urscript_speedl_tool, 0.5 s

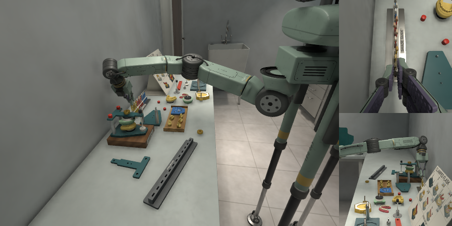R -240 393 891, 11 85 52, 98 0 -21, 6. Base. Camera 503, -3 48 88, 100 5 0

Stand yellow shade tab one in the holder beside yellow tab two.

speedl(in_tool([-0.014, 0.001, 0.021, 0.00, 0.00, 0.00]), a=5)
rq_move(255)
set_base([0.000, 0.000, 0.000])
